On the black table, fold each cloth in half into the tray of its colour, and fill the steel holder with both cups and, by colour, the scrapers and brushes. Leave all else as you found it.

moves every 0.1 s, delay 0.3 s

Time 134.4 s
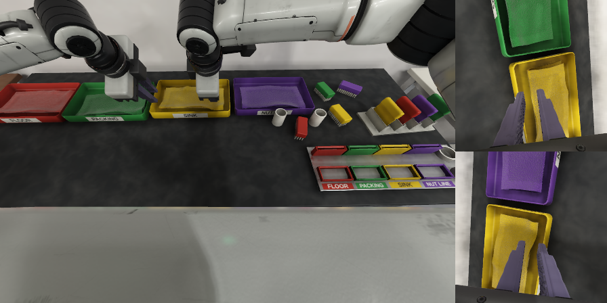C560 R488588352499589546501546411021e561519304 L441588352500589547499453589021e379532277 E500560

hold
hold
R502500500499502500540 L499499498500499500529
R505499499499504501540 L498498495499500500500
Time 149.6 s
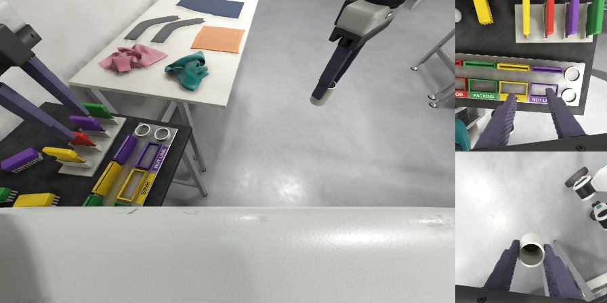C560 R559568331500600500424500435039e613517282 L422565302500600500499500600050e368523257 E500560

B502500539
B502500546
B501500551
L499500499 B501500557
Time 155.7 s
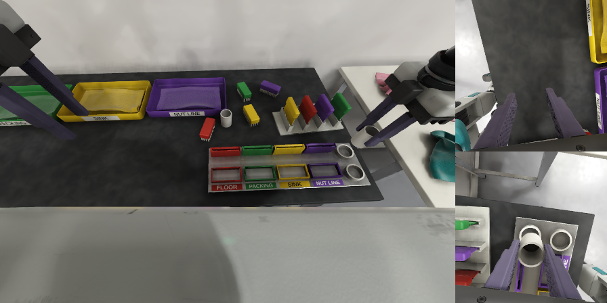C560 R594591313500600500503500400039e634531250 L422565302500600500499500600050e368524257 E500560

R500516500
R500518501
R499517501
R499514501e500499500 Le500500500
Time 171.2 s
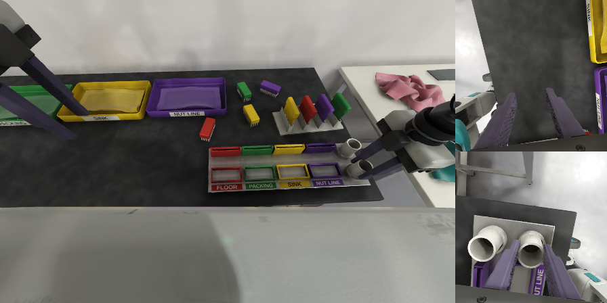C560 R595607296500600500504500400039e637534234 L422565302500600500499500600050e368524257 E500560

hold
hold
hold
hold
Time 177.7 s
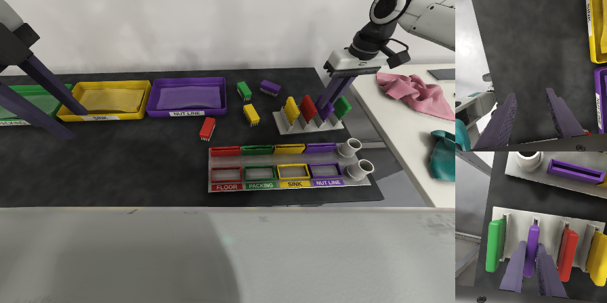C560 R582599352500600500401500487015e614531283 L422564302500600500499500600050e368524257 E500560

hold
R501496500
R501492500
R501486501
R501480501
R501474500
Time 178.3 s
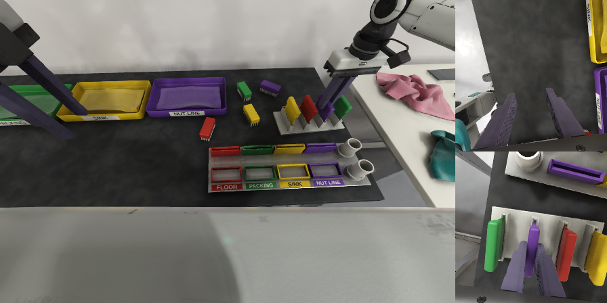C560 R582598351500600500401500487015e614531283 L422564302500600500499500600050e368524257 E500560

R500470500
R499466500500500500500
R499464499
R499470496500496500500e499485499
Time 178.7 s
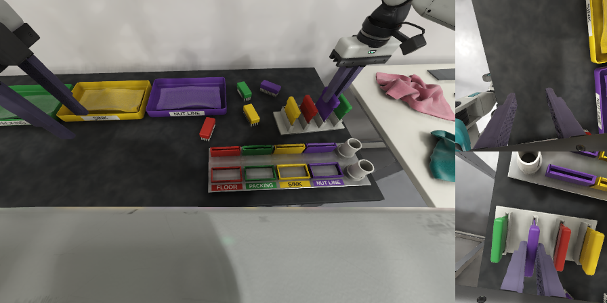C560 R582590352500600500401500487015e614528283 L422564302500600500499500600050e368524257 E500560

R497478493500491500500
R497489490500487500500
R497496488499485500500
R496498488499484500500
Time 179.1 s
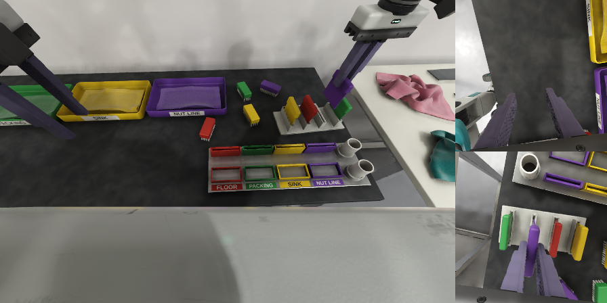C560 R582576351500600500401500485015e613522283 L422565302500600500499500600050e368524257 E500560

R496499487500484500500
R496500487500484500500
R497499487500485501500
R496499487499485501500
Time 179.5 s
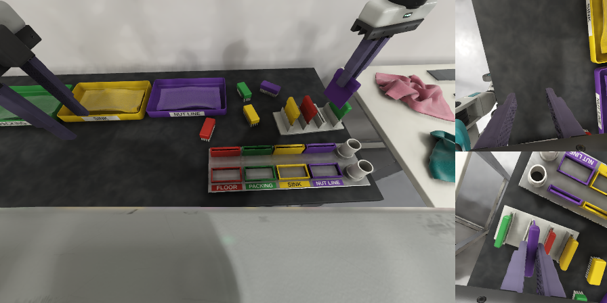C560 R581573346500600500407500464015e615522281 L422565302500600500499500600050e368524257 E500560

R497499487499484500500
R496499487500484500500
R496499487500484500500
R496500487500485500500
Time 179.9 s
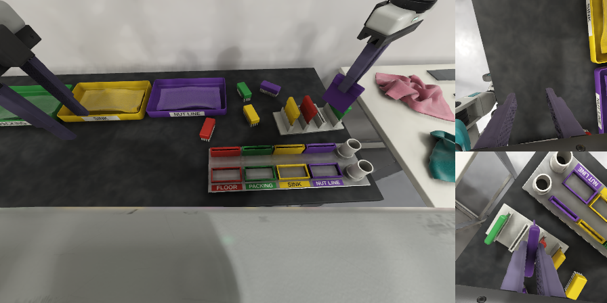C560 R579573340500600500420500441015e618523277 L422565302500600500499500600050e368524257 E500560

R496500487499485500500e505498493
R496501487499484500500
R496501487500484500500
R496501486500485500500
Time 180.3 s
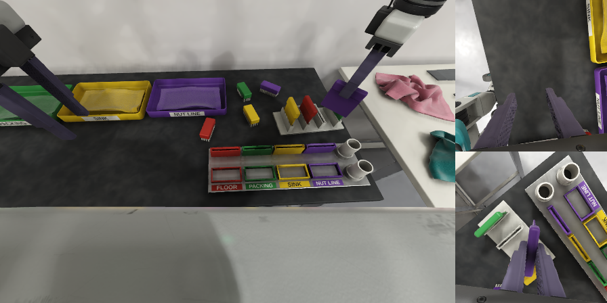C560 R577572335500600500434500425015e620523275 L422565302500600500499500600050e368524257 E500560

R497501486500485501500
R496502486499484501500
R496502486499484500500
R496502486500485500500
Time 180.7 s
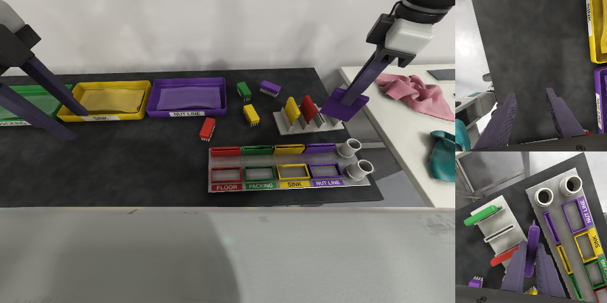C560 R576573329500600500454500411015e622523272 L422565302500600500499500600050e368524257 E500560

R496502485500485500500
R496502486500484500500
R496502487500485500500
R497504489499487500500
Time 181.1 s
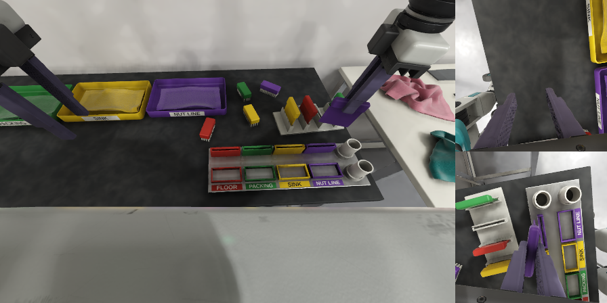C560 R574574322500600500476500403015e625524269 L422565302500600500499500600050e368524257 E500560

R498507491499489500500
R498513494500494500500
R499518497e503502495
R500519499
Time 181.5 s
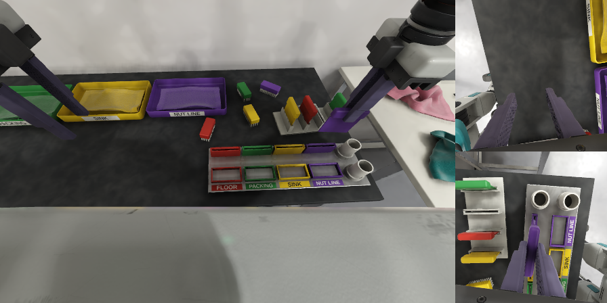C560 R573575317500600500499500400015e626525267 L422565302500600500499500600050e368524257 E500560

R500516500500500501500
R500512500
R500508500
R500504500
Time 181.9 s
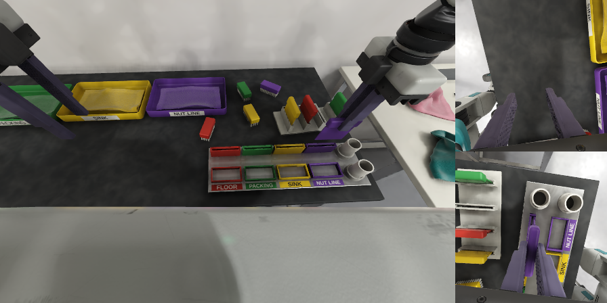C560 R572582315500600500504500400015e627527265 L422564302500600500499500600050e368524257 E500560

hold
hold
hold
R500502501
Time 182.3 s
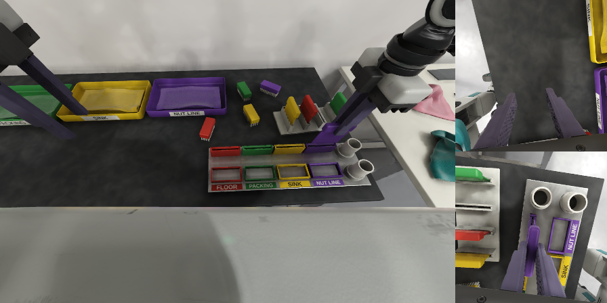C560 R572585315500600500504500400015e628528265 L422564302500600500499500600050e368524257 E500560

R500504501
R500507501
R500508501
R500509501
R500509501
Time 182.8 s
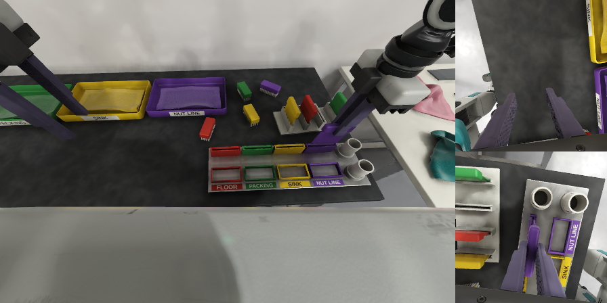C560 R572586315500600500504500400015e628528265 L422564302500600500499500600050e368524257 E500560

R500507500
R500505500
R500503500
hold
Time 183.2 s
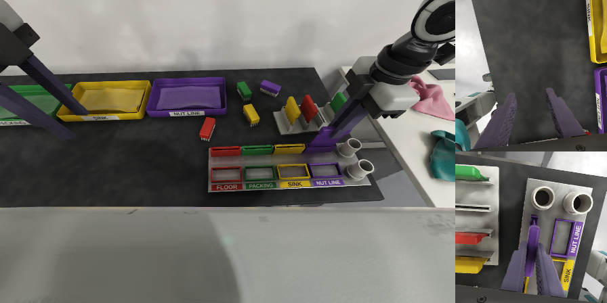C560 R572590316500600500504500400015e628529265 L422564302500600500499500600050e368524257 E500560

hold
hold
R500502500
R500505500
R500508500
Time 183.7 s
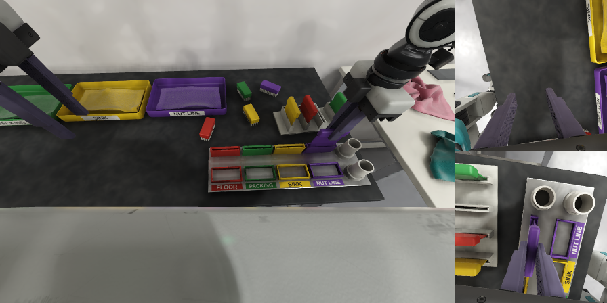C560 R572592316499600500504500400015e628530265 L422564302500600500499500600050e368524257 E500560

R500510500
R500510500
R500509500
R500507500
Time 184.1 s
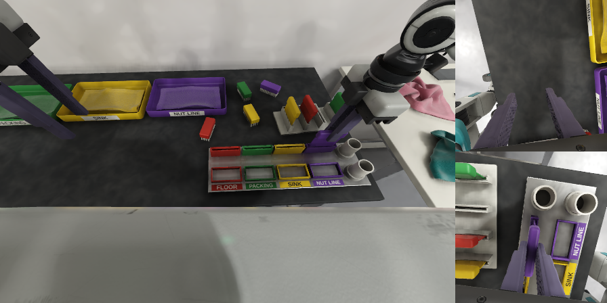C560 R572594316500600500504500400015e628531265 L422564302500600500499500600050e368524257 E500560

R500505500
hold
hold
R500501500500499500519
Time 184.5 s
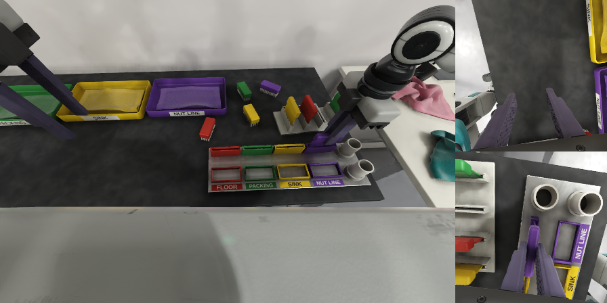C560 R572598316499600500504500400015e628532265 L422564302500600500499500600050e368524257 E500560

R500500500
R501500500500500500500
hold
R500500500
hold
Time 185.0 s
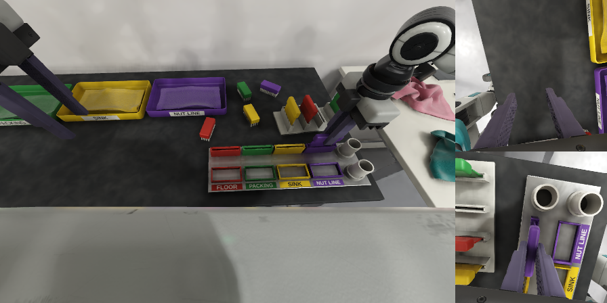C560 R572598316500600500505500400015e628532265 L422564302500600500499500600050e368524257 E500560

hold
hold
R500494500
R500487500
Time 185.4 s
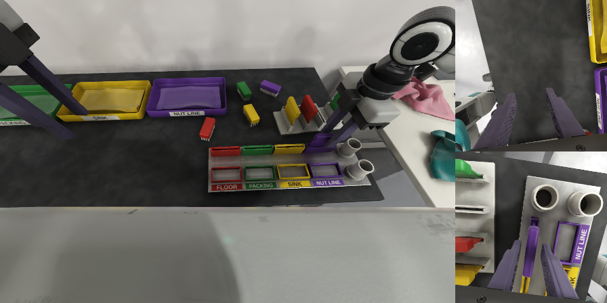C560 R572598316500600500504500400034e628532265 L422564302500600500499500600050e368524257 E500560

R500478500
R500473501500501500500
R502475504500504500500
R505480507500508500500
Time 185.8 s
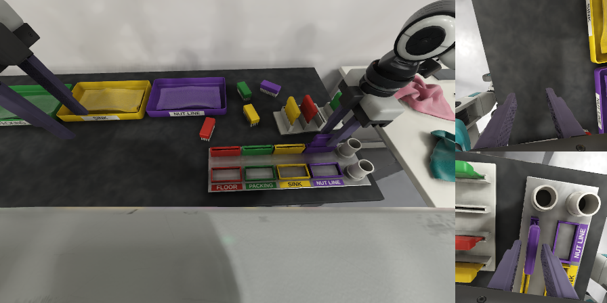C560 R572594316500600500504500400034e628531265 L422564302500600500499500600050e368524257 E500560

R507488510500512500500
R508495513500514500500e498495503
R509498514500515500500
R509499514500516500500
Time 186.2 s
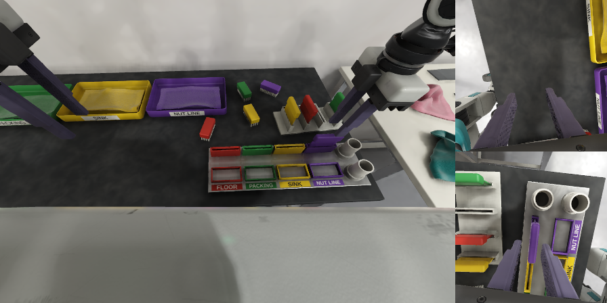C560 R574584318500600500496500400034e627528266 L422564302500600500499500600050e368524257 E500560

R509499513500516499500
R509498514500515499500
R509498514500515500500
R509499513500515500500
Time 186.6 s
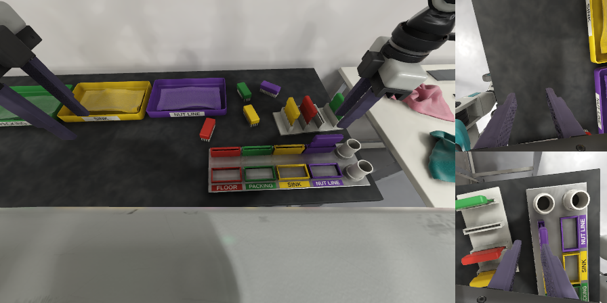C560 R577584323499600500476500403034e626528267 L422565302500600500499500600050e368524257 E500560

R509499513500515500500
R509498513501515500500
R509498514501515500500
R509499514500516499500
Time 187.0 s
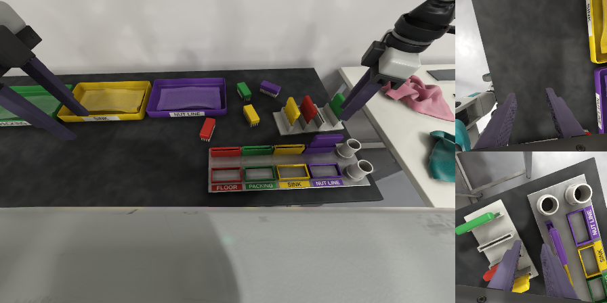C560 R581583329500600500454499411034e625528269 L422565302500600500499500600050e368524257 E500560

R509500514500516499500
R509501514500515500500e496496505
R509502513500515500500
R509501513501515500500
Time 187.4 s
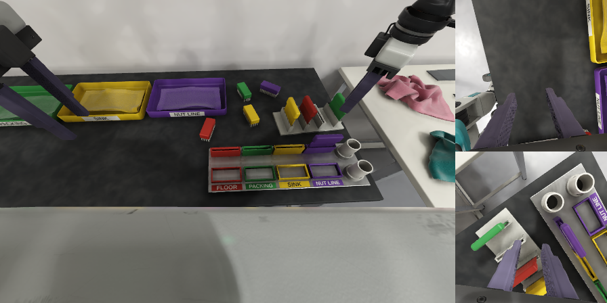C560 R585582336500600500432500427034e623527272 L422565302500600500499500600050e368524257 E500560

R509502514501515500500
R509502514500515500500
R509502514500515499500
R509501513500516499500
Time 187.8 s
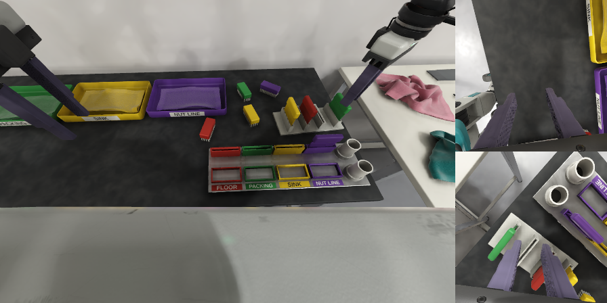C560 R589583341500600500418500442034e622526274 L422565302500600500499500600050e368524257 E500560

R509501513500516500500
R509502514501515500500
R508502513501513500500
R507502511500512500500
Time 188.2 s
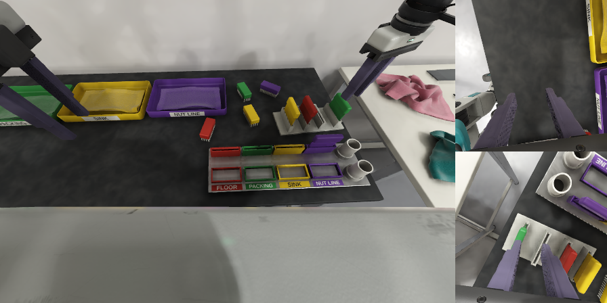C560 R593584347500600499407500463034e619527277 L422565302500600500499500600050e368524257 E500560

R505506507500509499500
R503512504501504499500
R502513502
R501511500500501500500
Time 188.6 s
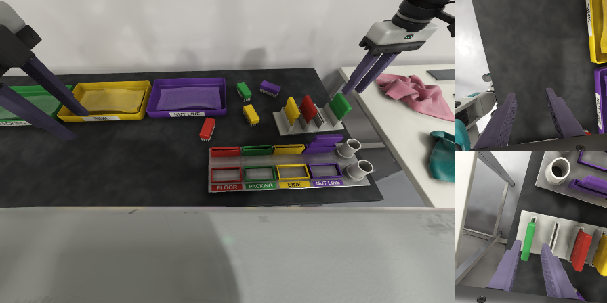C560 R596584352499600499401499484034e616527281 L422565302500600500499500600050e368524257 E500560

hold
R500502500
hold
R500500500
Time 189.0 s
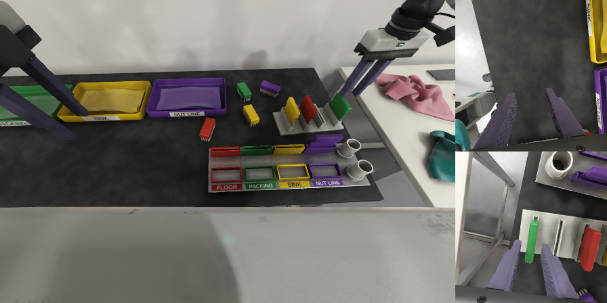C560 R597590353500600500401500488034e616529281 L422565302500600500499500600050e368524257 E500560

R500500500
R499503500
R499506500
R499510500
R500514500e501501498
R500515500
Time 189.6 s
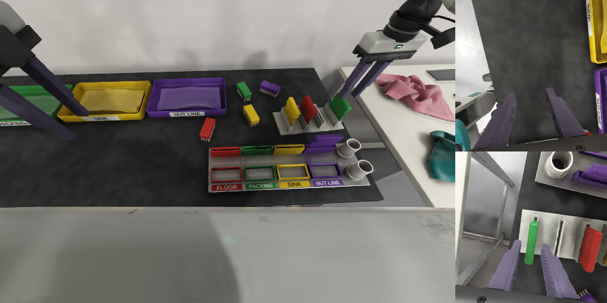C560 R597591354500600500401500488034e616530281 L422565302500600500499500600050e368524257 E500560

R500514500
R500512499
R500508500
hold
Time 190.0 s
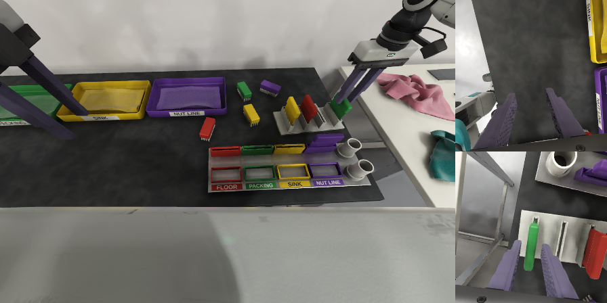C560 R597595354500600500401500488034e616530281 L422564302500600500499500600050e368524257 E500560

R500501500
hold
hold
R500500500500500500466
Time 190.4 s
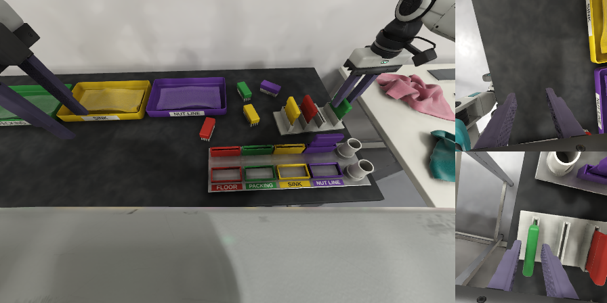C560 R597599354500600500401500488034e616531281 L422564302500600500499500600050e368524257 E500560

hold
hold
hold
hold
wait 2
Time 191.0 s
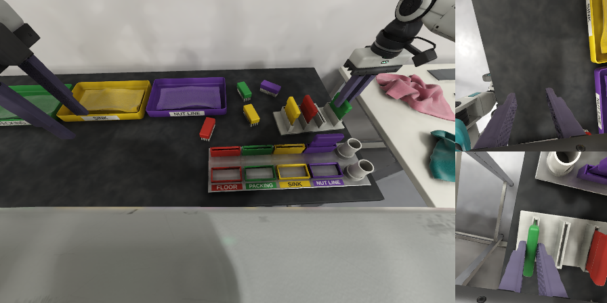C560 R597599353500600500401500488015e616531281 L422564302500600500499500600050e368524257 E500560

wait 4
R501500500
hold
hold
R501497500
R501492500
R501486500
R500482500
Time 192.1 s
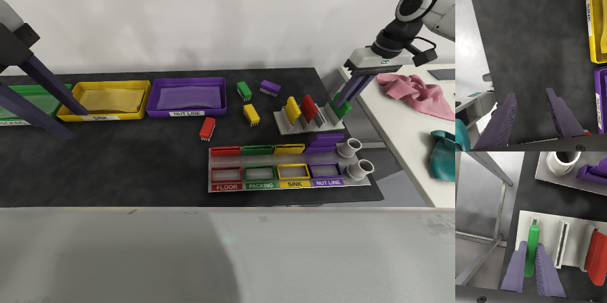C560 R597599353500600500401500488015e616531281 L422564302500600500499500600050e368524257 E500560

R500476500
R500471501
R499466500
R497464499500499500500
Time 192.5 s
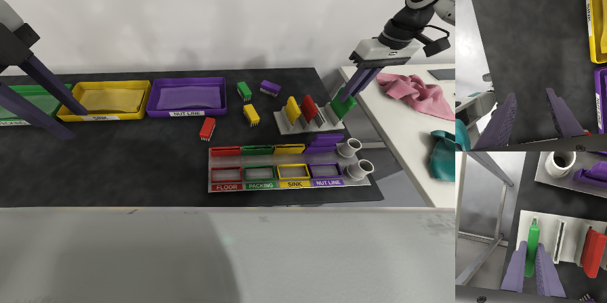C560 R597592353500600500401500488015e616530280 L422564302500600500499500600050e368524257 E500560

R493469497500496500500
R489478494500493500500
R483487490499489500500e501493497
R478494488499486500500e502494496
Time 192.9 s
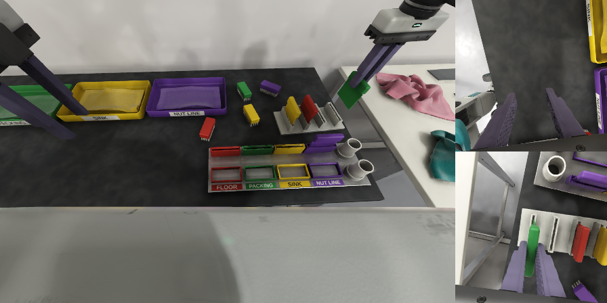C560 R596578353500600501401500487015e615525281 L422564302500600500499500600050e368524257 E500560

R476498487500485500500
R476499487500485500500
R476499487499485501500
R475500487499485501500
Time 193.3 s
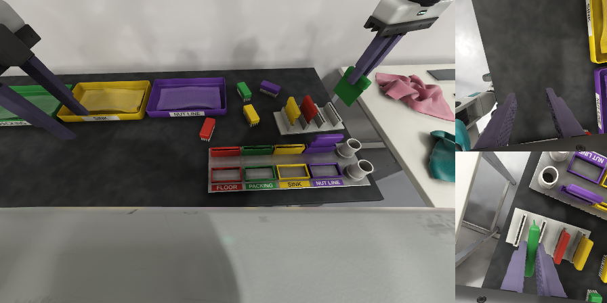C560 R588573349501600500405501469015e615522280 L422565302500600500499500600050e368524257 E500560

R474499487500485501500
R475499486500485500500
R476499486499485500500
R475499487499486500500
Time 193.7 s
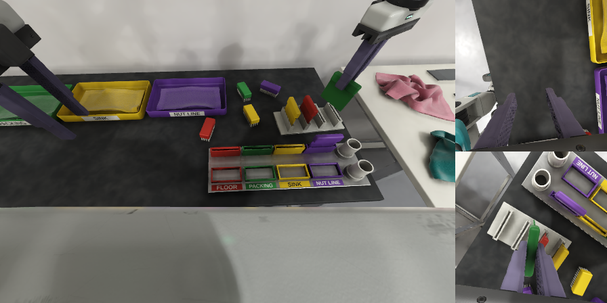C560 R577573343500600500414500448015e616522280 L422565302500600500499500600050e368524257 E500560

R475500487500485501500
R475500487500485501500
R474500486500485500500e494496505
R473500486500485500500
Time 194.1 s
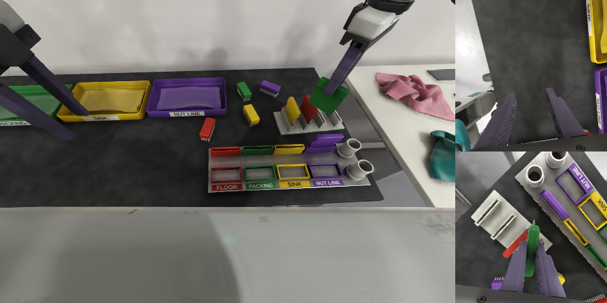C560 R565572336500600500430500428015e614522282 L422565302500600500499500600050e368524257 E500560

R473501486499485500500
R473501486499485501500
R473502485500485501500
R473502485500486500500
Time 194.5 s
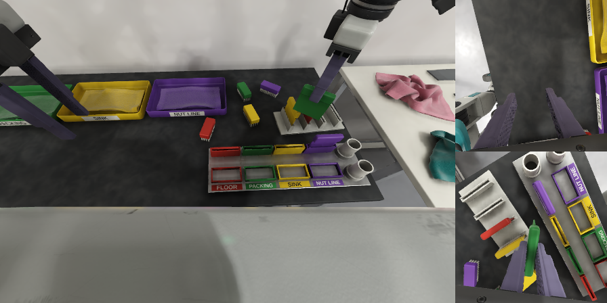C560 R553572330500600500449500414015e611521285 L422565302500600500499500600050e368524257 E500560

R473501485500485500500
R472501485500485500500
R472502485500485501500e486496509
R473502485499485501500
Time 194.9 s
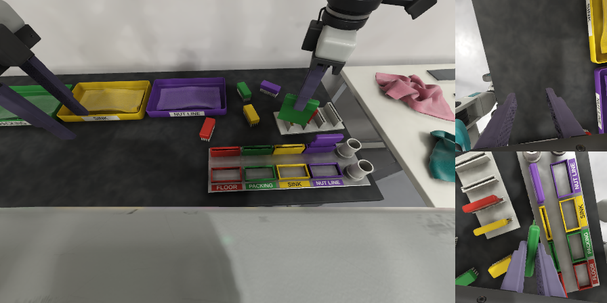C560 R543573324501600500466500406015e608521287 L422565302500600500499500600050e368524257 E500560

R474501486499486500500
R474503487500486500500
R480508489500489501500
R486513492500493501500
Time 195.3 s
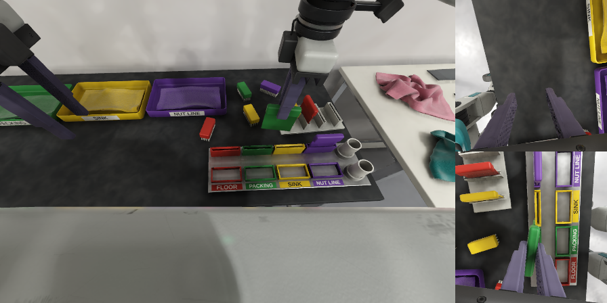C560 R531574318500600500489500401015e601520292 L422564302500600500499500600050e368524257 E500560

R493517496500496500500
R498520499
R500520500
R500517500
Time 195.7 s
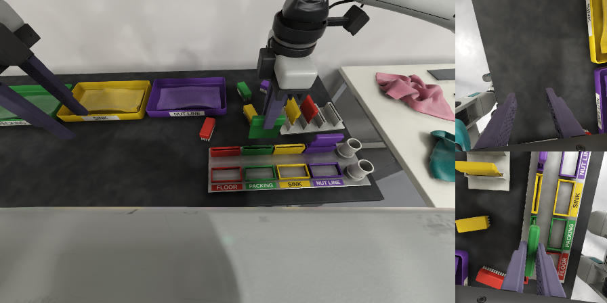C560 R523578314500600500504500400015e596521295 L422564302500600500499500600050e368524257 E500560

R500512500
R500507500
R500503500
hold
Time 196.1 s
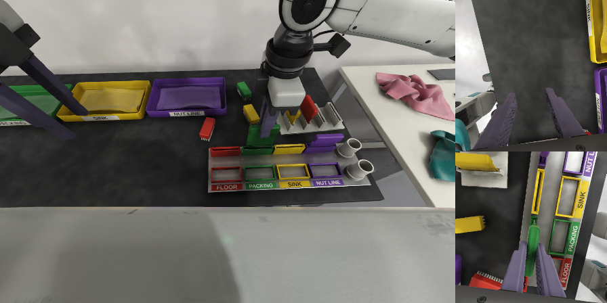C560 R523586313500600500504500400015e596526296 L422564302500600500499500600050e368524257 E500560

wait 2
R499501500
R499502500
R499504500
R499506500
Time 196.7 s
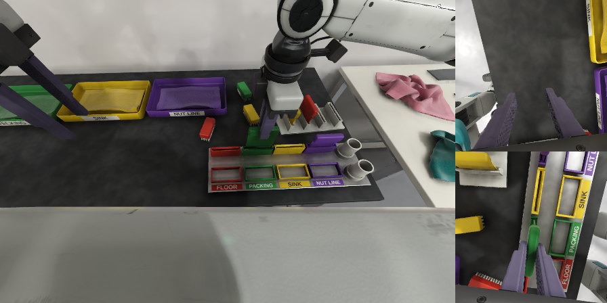C560 R523587313500600500504500400015e596527296 L422564302500600500499500600050e368524257 E500560

R500507500
R500507500
R500506500
R500504500
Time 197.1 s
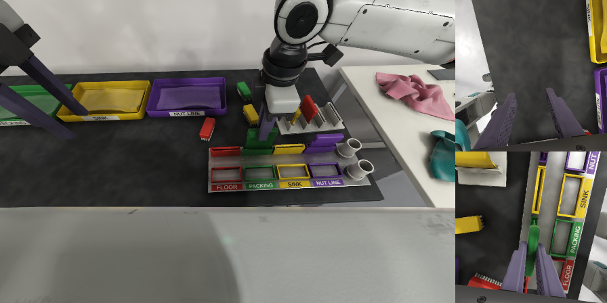C560 R522589314500600500504500400015e595528296 L422564302500600500499500600050e368524257 E500560

R500502500
hold
hold
R500502500
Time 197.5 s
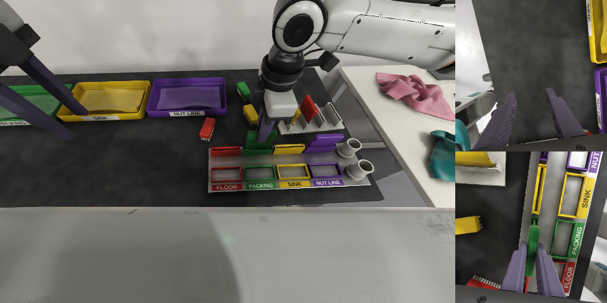C560 R522592314500600500504500400015e595529296 L422564302500600500499500600050e368524257 E500560

R500505500
R500508500e500500500
R500509500
R500509500
R500509500
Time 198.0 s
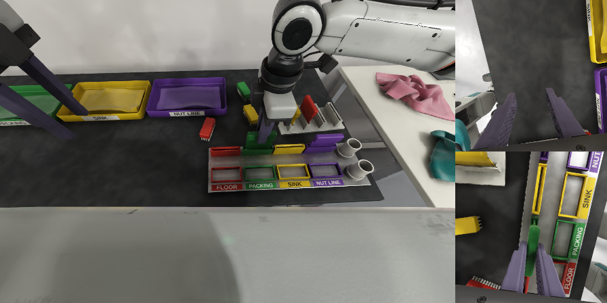C560 R522593314500600500504500400015e595530296 L422564302500600500499500600050e368524257 E500560

R500507500
R500505500
hold
R500501500
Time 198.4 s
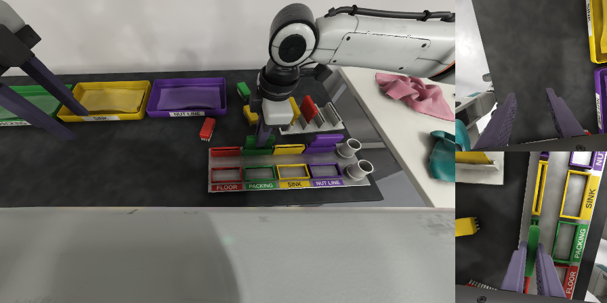C560 R522597314500600500504500400015e596531296 L422565302500600500499500600050e368524257 E500560

hold
hold
R500501500500500500519
R500500500
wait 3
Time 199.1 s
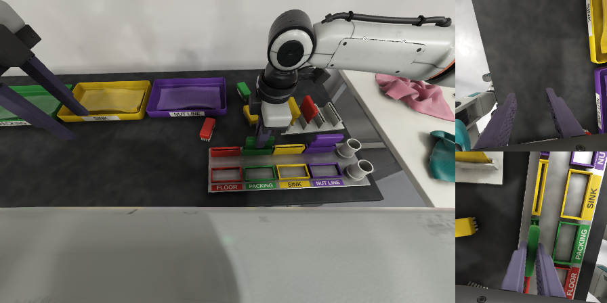C560 R522598314500600500504500400015e595532296 L422565302500600500499500600050e368524257 E500560

hold
hold
hold
R500494500
